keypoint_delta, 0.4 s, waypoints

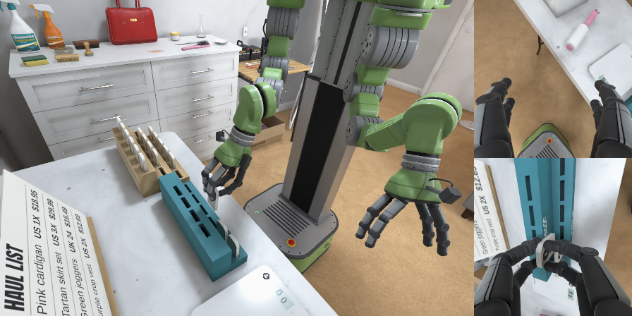R -23 468 476, -32 92 -22, 76 39 51, 3, tips 18 -25 148, 18 -6 134, -18 -7 133, -18 -27 147. L 359 424 309, -8 88 -47, -100 -8 3, 126, tips 18 74 147, 18 -74 147, -18 -74 147, -18 74 147. Base. Camera 611, 3 60 80, 100 -6 0

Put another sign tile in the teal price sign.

R499526499502502502495499499t500506498i500496498m500497498r500502500 L500500500500500500500500500 B500500500
